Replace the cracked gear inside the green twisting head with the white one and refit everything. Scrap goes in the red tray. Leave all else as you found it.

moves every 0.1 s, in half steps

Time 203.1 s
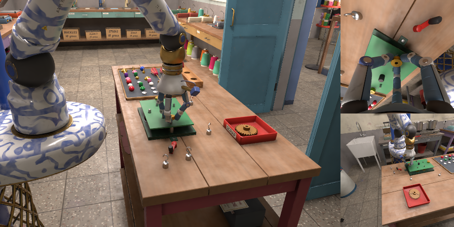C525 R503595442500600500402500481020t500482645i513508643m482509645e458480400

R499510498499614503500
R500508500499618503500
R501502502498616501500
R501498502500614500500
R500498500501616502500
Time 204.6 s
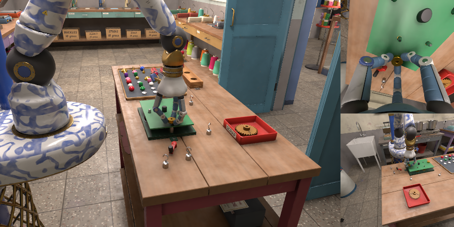C525 R503597442500600500599500510020t500482645i515508645m484510645e451474425

R501500496498614501500
R499500496498614501500i477490486m520482485
R499500496501614502500
R499500496501614502500
R499500496499614503500
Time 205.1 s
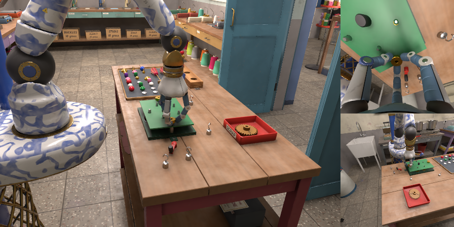C525 R503597442500600500557500418020t500481646i515508645m484509645e450474431

R497500497498616501500t500520489m521483486
R497500497498616501500
R497500497501614502500
R497500499501614502500
R497500499498614501500t500521489i479491488
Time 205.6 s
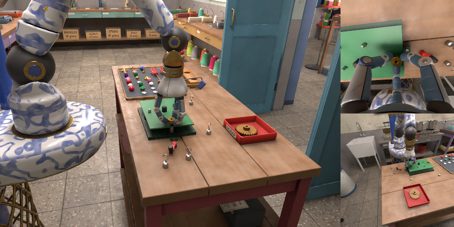C525 R503597442500600500455500411020t500481646i514508645m483508645e448474438

R499500498498614501500
R499500498500614500500e497504522
R500500500500610500500
R500502500498592501500i481489488m523485485
R502500499498570501500e492512539
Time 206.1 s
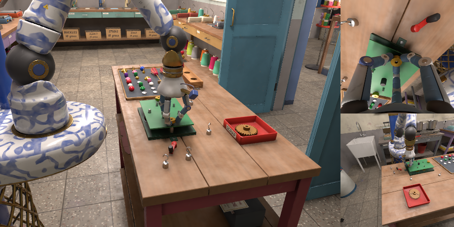C525 R503597442500600500402500480020t500481646i513509645m482508645e447475445

R502500499500538500500
hold
hold
R502500499497500499500
hold
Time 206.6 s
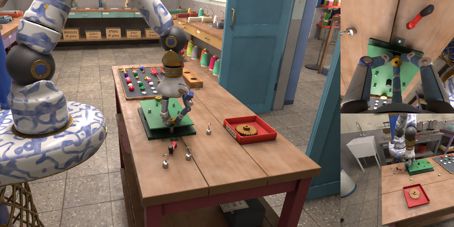C525 R503597442500600500400500498020t500482646i513509645m482508646e446477448

Rt499520489i482488488
R502502499500498500500t500515492i486490491m519488489
R502500499t500505498i495497498m507496497e500504506
R502498499500494500500t500499500i500501500m499500500e498504511
R502498499500472500500t500499500i501501500m499500500e498502507
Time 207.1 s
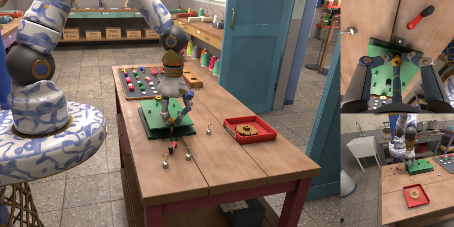C525 R503596442500600500400500493024t500480646i515510646m480510646e445477450

R502498499500446500500t500498500i501500500m499500500
R500498500500418500500t500498500i502500500m499501500
R499498498500396500500t500495500i505502500m497503500
R499498498500388500500t500495500i506503500m497504500
R500498500502386499500i506502500m498503500
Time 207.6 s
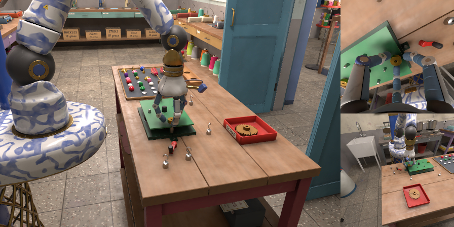C525 R503596442500600500440499420034t500475646i520513646m477512646e447475444

R501498502502386499500i504501501
R498500501500386500500
R498500501500386500500
R500498500502386499500t500499500
R500498500502386499500
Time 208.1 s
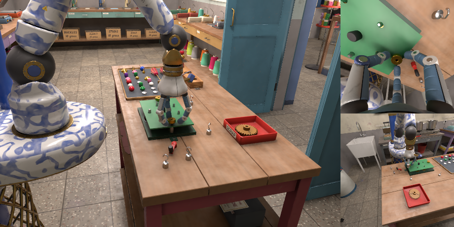C525 R503596442500600500542500409037t500473646i523513646m477513646e448474437

R500500500502386499500
R500500500500386500500
R500498500500386500500
R500498500502386499500
R500500500502386499500
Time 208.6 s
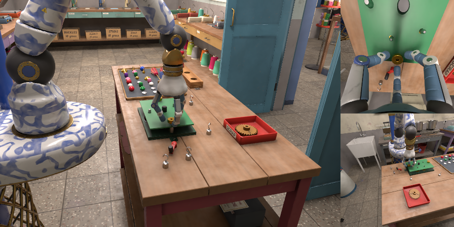C525 R503596442500600500600500494038t500473646i523513646m477513646e449473430

R500500500500386500500
R498500501500386500500
R498498501500386500500
R500498500502386499500
R500500500502386499500
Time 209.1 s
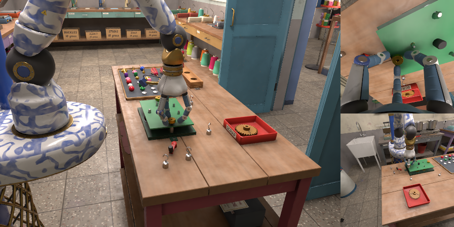C525 R503596442500600500553500585038t500473646i523513646m477513646e451473424

R500500500499386498500
R500498500499386498500
R500498500500386500500
R500500500502386499500
R498500501502386499500
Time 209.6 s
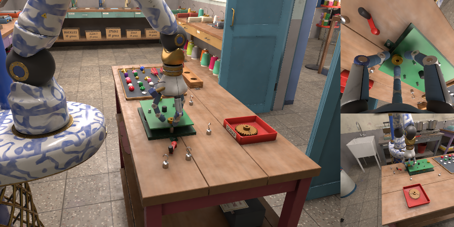C525 R503596442500600500451500587038t500473646i523513646m477513646e453474418

R498500501499386498500
R500500500499386498500
R500500500502386499500
R500498500502386499500
R500498500501386497500
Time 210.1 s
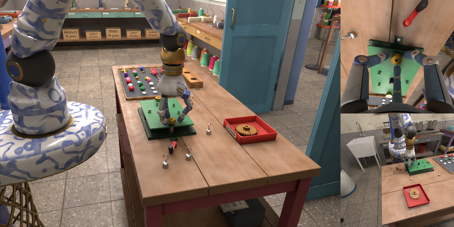C525 R503596442500600500400500509038t500473646i523513646m477513646e455476410

R498498501501390497500
R498500501500406500500e517520452
R500500500500430500500e520526442
R502498499502464499500
R500498500500488500500
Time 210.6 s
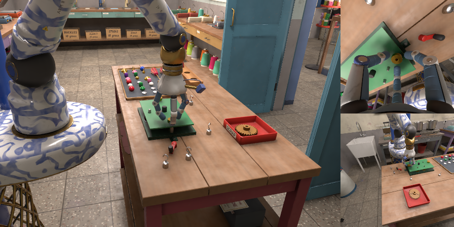C525 R503596442500600500421500439038t500473646i523513646m477513646e458480399

hold
hold
R499502498t500502500i498499500m502499500e503504490
R500504500t500504500i496498500m504498500e506508485
R500504500i496498500e506508487
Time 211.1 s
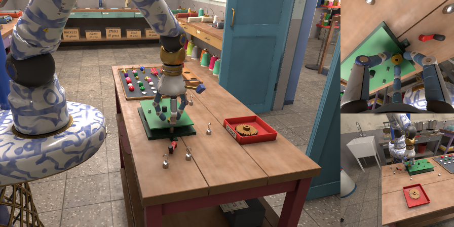C525 R503596442500600500421500439032t500476646i521512647m479512646e459481398

Rt500504500i496498500m504498500e504506488
Rt500504500i496497500m504498500
Ri496497500m504498500
Rt500499500i496497500m504498500
R500500500500504500500i500500499m504498500
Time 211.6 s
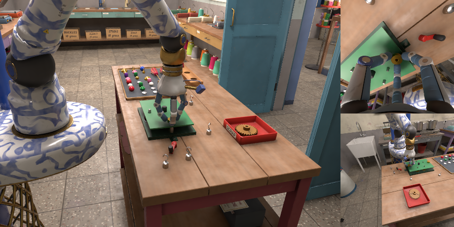C525 R503596442500600500421500439025t500477646i517510647m484510647e460482396

R500500500500526500500t500501500i498499499m501500500
R501502502500554500500t500509497i488493494m510494495
R500502500500582500500t500516493i480488489m518489489
R500500500501604502500t500517492i478488487m520487487
R500500500501614502500t500519491i476487485m522486485
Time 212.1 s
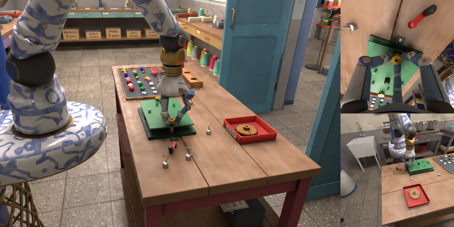C525 R503597442500600500400500492021t500479646i515509646m486509646e458479402

R500500500499614503500t500521490i474486483m524486484
R499500498499614503500t500520490i475485483m524486483
R501500497498614501500
R499500498498614501500
R499500498499614503500
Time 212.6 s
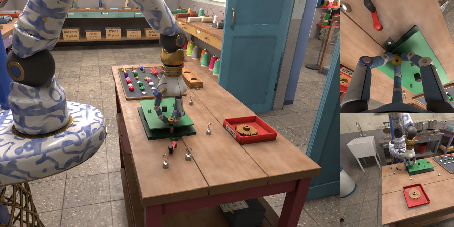C525 R503596442500600500446500584020t500480646i515509646m485509646e455475412

R499500496501614502500
R499500496501616502500
R499500496499614503500
R497500497499614503500
R497500497499616503500
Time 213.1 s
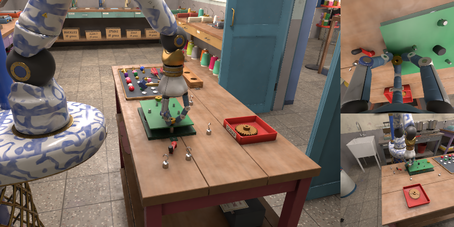C525 R503596442500600500557500582020t500481646i515510646m486510646e453474420

R497502497499616503500
R497502497499614503500
R497500497498614501500
R497502499498614501500
R497502499501614502500
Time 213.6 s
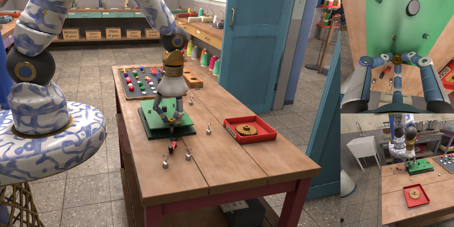C525 R503596442500600500600500500020t500481646i515509646m486510645e451473426

R497502499501614502500
R497502499498614501500
R498502501498614501500i474485482m522485484
R498502501500614500500
R500502500500614500500
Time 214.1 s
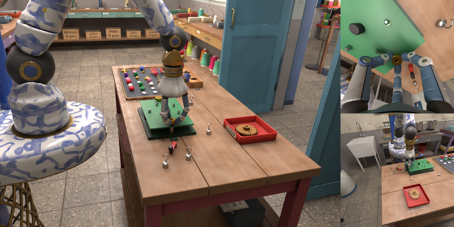C525 R503596442500600500538500407020t500481646i515509646m486509645e449473433

R500502500499614503500
R500502500499614503500
R500502500500614500500
R502502499500614500500
R502502499498614501500e497504522
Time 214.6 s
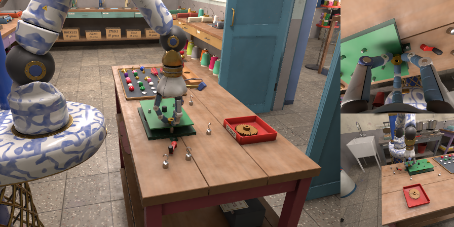C525 R503596442500600500437500422020t500480646i514510646m485509645e448474439

R502502499498614501500
R501502497500612500500
R503502497498594501500
R503502497498570501500e495512542
R503502497500538500500i476483483m524486485
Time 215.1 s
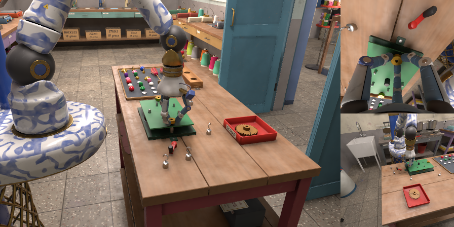C525 R503596443500600500400500495020t500481646i514510646m485509646e446476447

hold
hold
Rm525486484
Rt500514493i481487488m520489489
R503500497t500505498i493495497m507496497e499504509
R503500497498494501500t500499500i501500500m499500500e496506514
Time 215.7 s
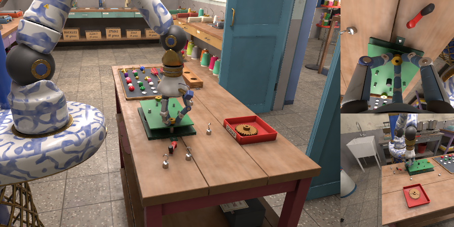C525 R503596443500600500400500497022t500480646i515511646m484510646e445477449

R501498497498472501500i501500500m499500500e498502507
R501498496500446500500t500498500i501500500m499500500
R501498497500416500500t500498500i502500499m500501499
R499500498500396500500t500495500i506502499m497503499
R500500500502388499500t500495500i506502500m496503499
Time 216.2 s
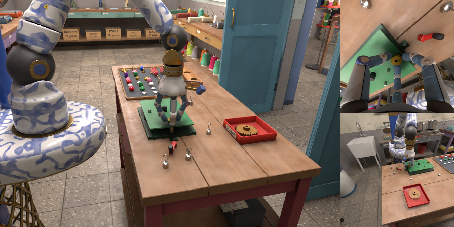C525 R503596442500600500425500434031t500476646i519512646m480512646e446476446

R500500500502386499500t500497501i505502501m496502500
R500498500500386500500i503501501
R498498501500386500500t500499501
R500500500502384499500
R500500500502386499500i501500500
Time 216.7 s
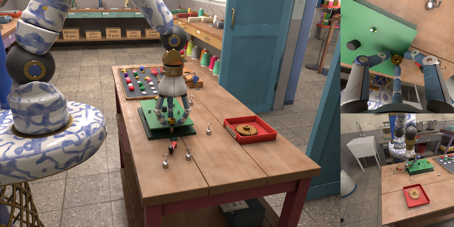C525 R503596442500600500522500403037t500473647i523513647m477514646e448474438

R500498500500386500500
R498498501500386500500
R500500500502386499500
R500500500502386499500
R500500500500386500500
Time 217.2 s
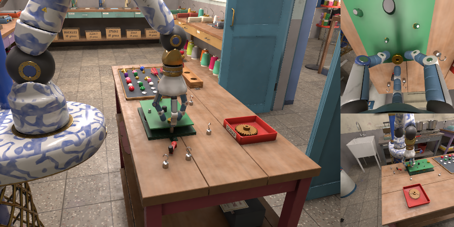C525 R503596442500600500596500473038t500473647i523513647m477514646e449473431

R500500500500386500500
R500500500502386499500
R500498500502386499500
R500498500500386500500
R500500500500386500500
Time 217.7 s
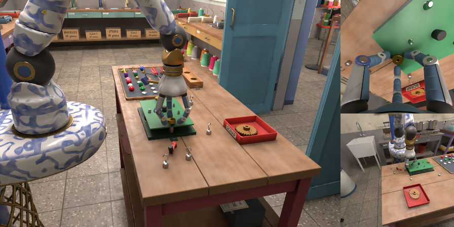C525 R503596442500600500577500564038t500473647i523513647m477514646e451473425

R498500501500388500500
R498500501501388497500
R500500500502386499500
R500500500500386500500
R500500500499386498500
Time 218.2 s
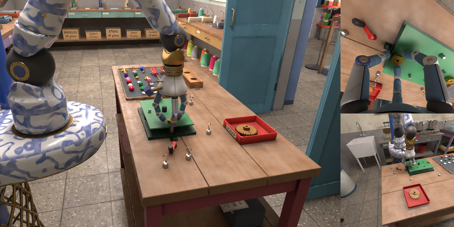C525 R503596442500600500470500596038t500473647i523513647m477514646e453474419

R498498501501386497500
R500498500502386499500
R500500500500386500500
R500500500499386498500
R498500501501386497500
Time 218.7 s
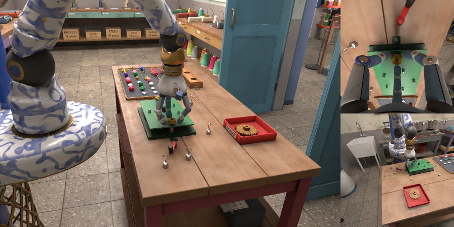C525 R503596442500600500402500519038t500473647i523513647m477514646e455475412

R498498501502386499500
R500500500500390500500
R500500500500408500500e514518453
R500500500502430499500e517524444
R499498498502462499500
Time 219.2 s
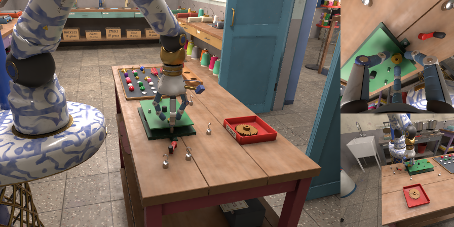C525 R503596442500600500418500443038t500473647i523513647m477514646e458480400

R500498500
hold
hold
R500502500500500500500t500504500i498499500m501499501e505506490
R500504500t500506500i496498500m503498501e507510485
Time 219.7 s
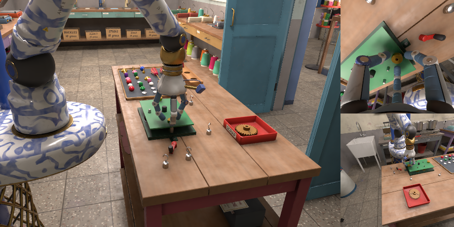C525 R503596442500600500421500439035t500475647i522513647m477513647e459480398

R500504500t500506499m504498500e506508487
Rt500506500i496497500m505497500e505506490
Rt500501500i496497500m505497500
Ri496497500m505497500
Ri498499500m505497500
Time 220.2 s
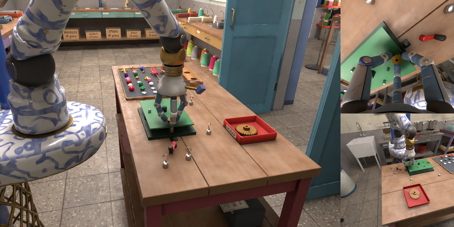C525 R503597442500600500421500439025t500478647i518510647m484510647e460482396

R500502500500504500500i500500499m505497500
R500502500500526500500t500506498i494497497m505497497
R500500500500554500500t500514494i484491492m514492491
R500500500500586500500t500517492i479489489m519488488
R499500498499608503500
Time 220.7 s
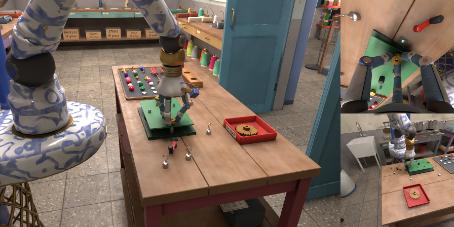C525 R503597442500600500401500483021t500480647i516509646m486509646e458480400

R499500498499616503500t500518492i478489488m520487487
R500500500499616503500t500520490i477488486m523486484
R499500498498616501500t500522489i475486484m525484482
R499500498498618501500
R499500498501618502500
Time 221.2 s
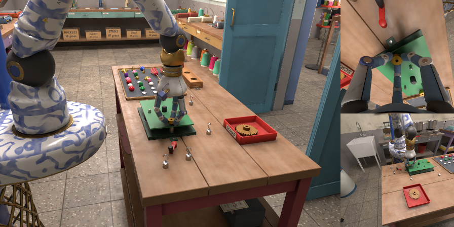C525 R503597442500600500432500573020t500481646i515509646m485509646e455476411

R499500496501618502500
R499500496499618503500
R499500498499618503500
R497500499499618503500
R497500497499616503500
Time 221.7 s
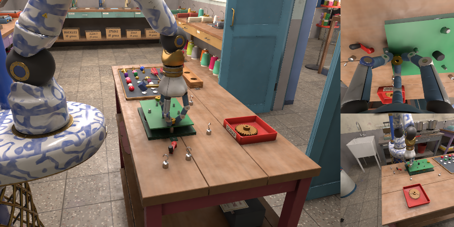C525 R503597442500600500535500594020t500481646i515510646m485510646e453474419

R497500497501616502500
R497502499501618502500
R497502499499618503500
R497502499499616503500t500520489i475484483m525482481
R497502499498616501500
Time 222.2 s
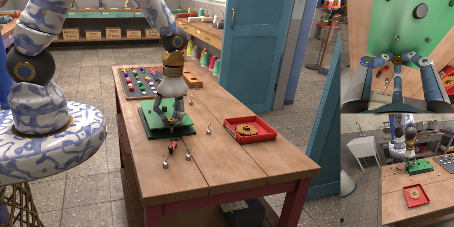C525 R503597442500600500599500512020t500481646i516509646m486510646e451473426

R497502499498618501500
R497502499501618502500
R497502499501618502500
R498502501498618501500
R500502500498616501500
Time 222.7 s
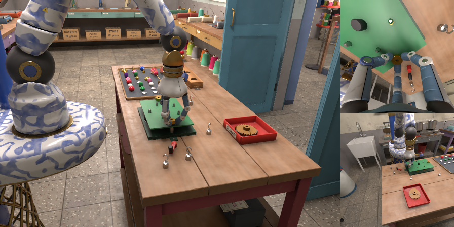C525 R503597442500600500546500411020t500481646i516509646m486510646e450474432

R500502500500616500500
R500502500500618500500
R500502500498618501500i474487484m524482483
R502502499498614501500e496504520
R502502499500596500500
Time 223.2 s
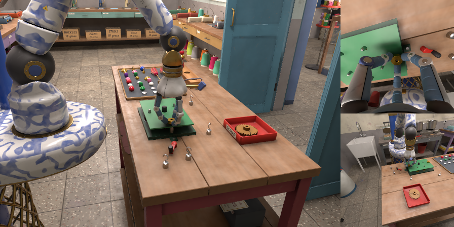C525 R503597442500600500444500417020t500481646i515509646m485509646e448474439

R501502497500574500500
R502502499500554500500i477485484m525483482
R502502499498540501500
R502502499498522501500
R502502499500506500500
